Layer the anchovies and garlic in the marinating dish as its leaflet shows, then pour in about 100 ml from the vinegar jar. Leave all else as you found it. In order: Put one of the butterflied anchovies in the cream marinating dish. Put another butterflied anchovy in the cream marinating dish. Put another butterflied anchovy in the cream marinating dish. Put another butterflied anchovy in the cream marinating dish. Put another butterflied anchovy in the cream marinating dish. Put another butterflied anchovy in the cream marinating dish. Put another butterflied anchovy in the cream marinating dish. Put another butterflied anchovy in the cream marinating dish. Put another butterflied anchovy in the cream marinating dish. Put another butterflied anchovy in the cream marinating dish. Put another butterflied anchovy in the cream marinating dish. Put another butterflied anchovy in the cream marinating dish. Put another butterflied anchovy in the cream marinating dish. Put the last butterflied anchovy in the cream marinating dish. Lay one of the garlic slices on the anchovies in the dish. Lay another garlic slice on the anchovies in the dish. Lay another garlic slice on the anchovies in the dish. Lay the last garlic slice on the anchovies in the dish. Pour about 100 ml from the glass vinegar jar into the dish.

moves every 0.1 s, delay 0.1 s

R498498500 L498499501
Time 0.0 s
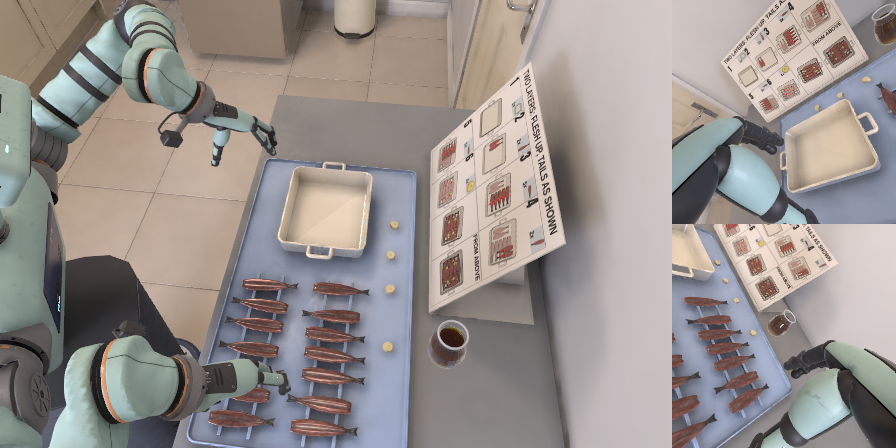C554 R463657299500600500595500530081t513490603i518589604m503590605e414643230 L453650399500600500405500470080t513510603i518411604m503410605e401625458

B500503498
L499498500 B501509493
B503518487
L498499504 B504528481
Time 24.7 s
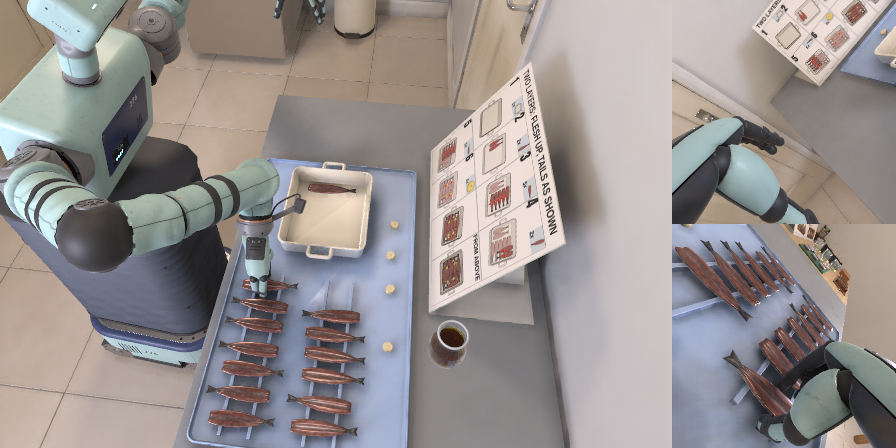C554 R459701365500600500493500400017t513518604i513560606m506536562e416624339 L472649506500600500402500520080t513510603i518411604m503410605e408630568

Rt500504500
Ri500495499
R499495500m500500499
R499489500t500503500i501495499m500500498
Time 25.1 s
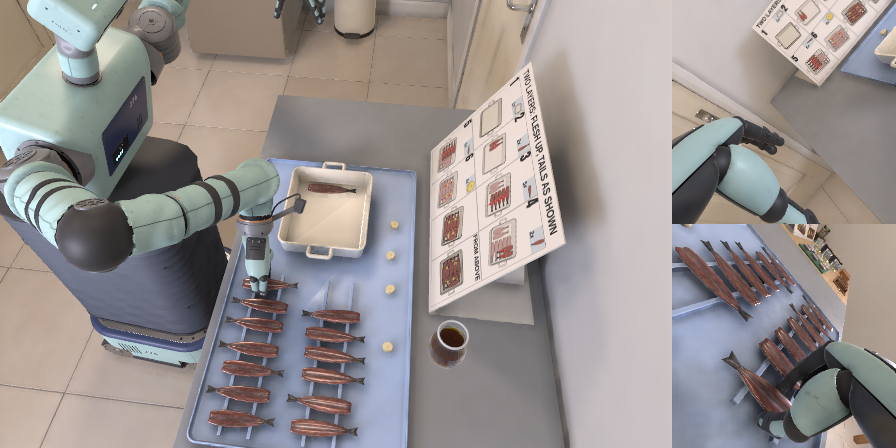C554 R459701365500600500493500400012t513521604i512556606m506536562e416624339 L472649506500600500402500520080t513510603i518411604m503410605e408630568

R499479501t500504499
R501468505m500500498
R507468515501501500500
R516478530503501500500
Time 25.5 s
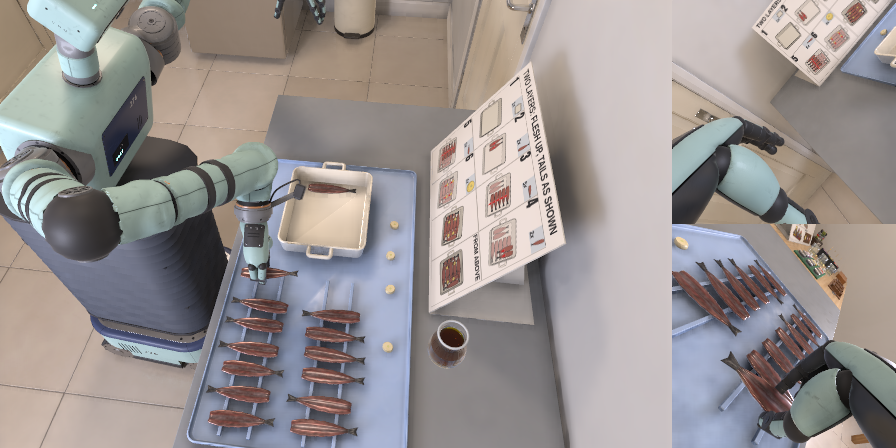C554 R461689368500600501493501400012t513521604i513555606m506536559e414618342 L471649506500600500402500520080t513510603i518411604m503410605e408630568

R522489540504501499500
R523496543504501499500
R523499543504501499500
R523499543504501499500
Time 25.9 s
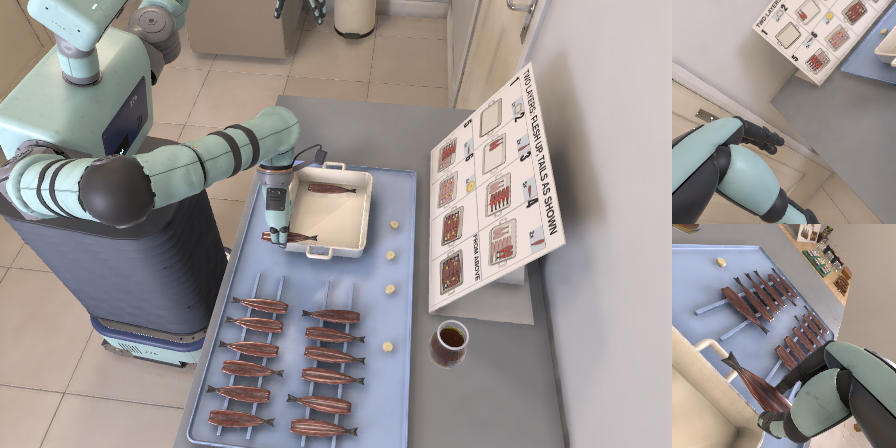C554 R471687387500600506491506401012t513521604i513555606m506536559e425618356 L472650506500600500402500520080t513510603i518411604m503410605e408630568

R523499544504502499500
R523499543504502499500
R522500541504501499500
R520502538503500498500
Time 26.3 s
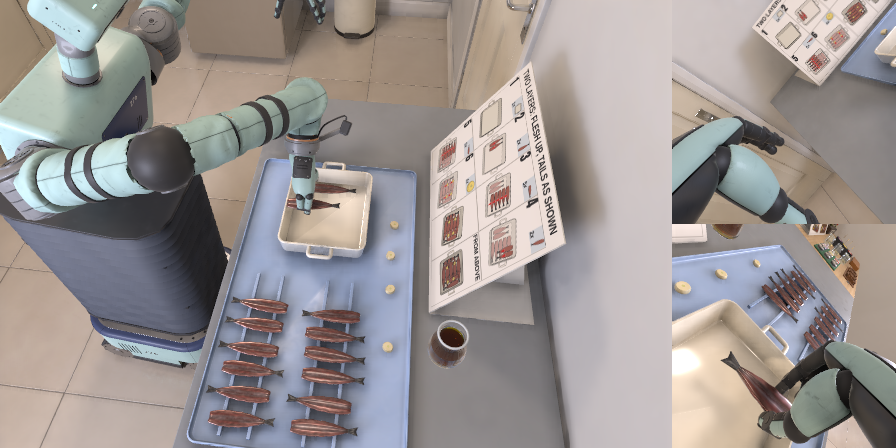C554 R482687406500599511488511401012t513521604i513555606m506536559e433622374 L472649506500600500402500520080t513510603i518411604m503410605e408630568

R516503530503500498500
R510503519
R505503510
hold
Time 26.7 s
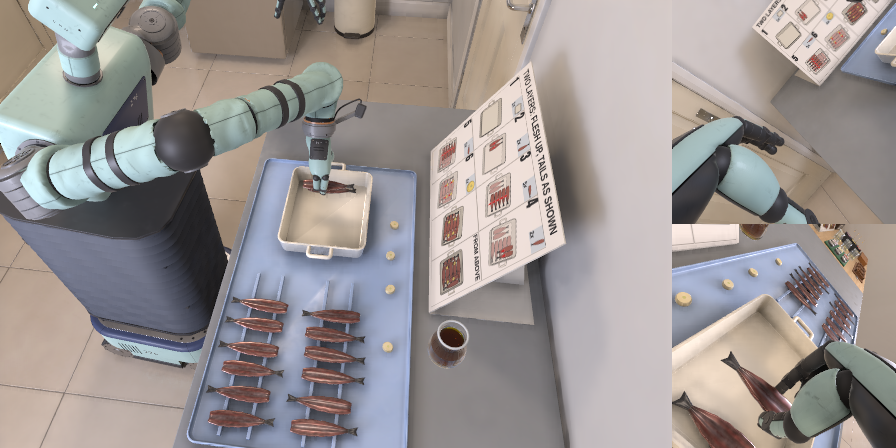C554 R487689417501599514488514402012t513521604i513555606m506536559e436626384 L472649506500600500402500520080t513510603i518411604m503410605e408630568

hold
hold
R499501500
R499505500
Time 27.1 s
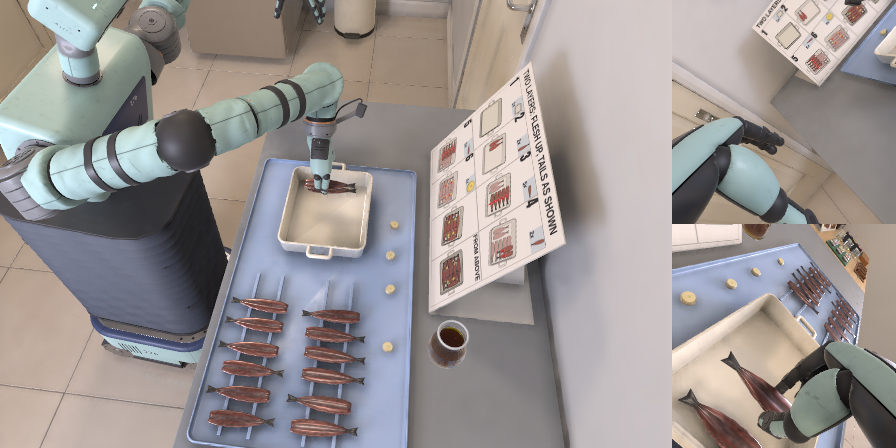C554 R487689417502599514488514402012t513521604i513555606m506536559e436626384 L472649506500600500402500520080t513510603i518411604m503410605e408630568

R499510500e505512501
R499514501e505514501
R498516501e505514502
R498516501
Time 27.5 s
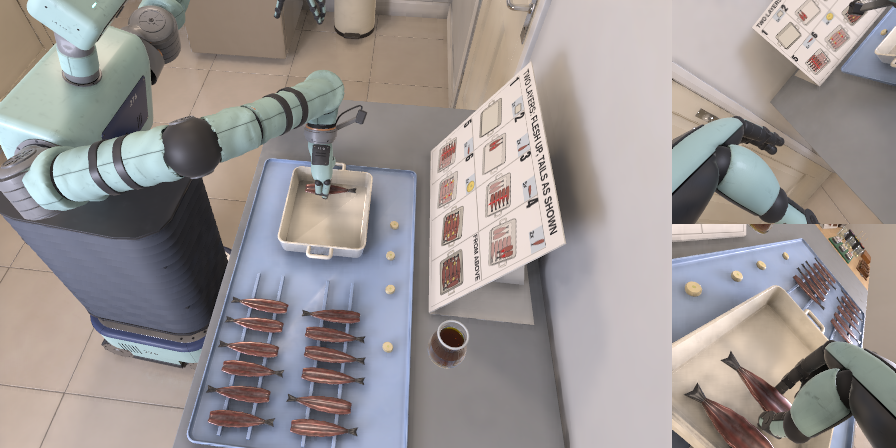C554 R487696417502599514488514402012t513521604i513555606m506536559e437631384 L472649506500600500402500520080t513510603i518411604m503410605e408630568

R499511501
R499507500
Rt502504499i500497499m500500499
hold
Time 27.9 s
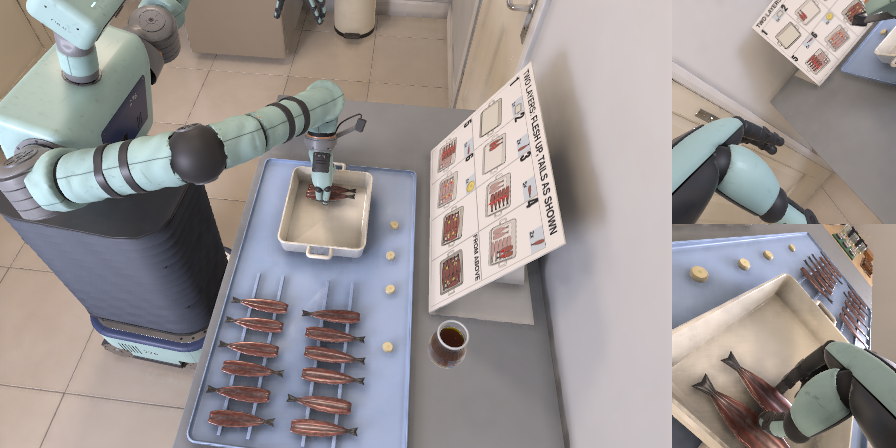C554 R487700418502599514488514402012t513521604i513555606m506536559e438634385 L472649506500600500402500520080t513510603i518411604m503410605e408630569

hold
Rt500502500i500498500
Rt499500500i500499500m500500501
Rt499499500i500501500
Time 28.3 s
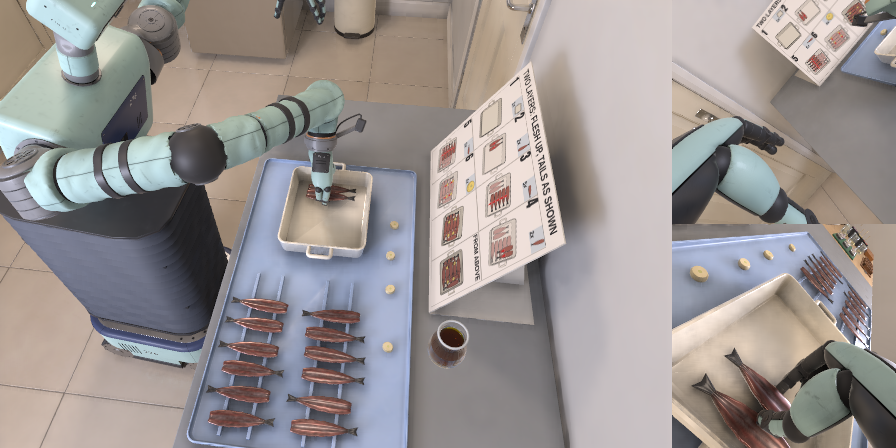C554 R487700418502599514488514402013t514521604i513556606m506536558e438634385 L472649506500600500402500520080t513510603i518411604m503410605e408630569

Rt499498500i500501500
Rt499497500i500502500
Ri501502500
Rt500499500i500503500m500500501
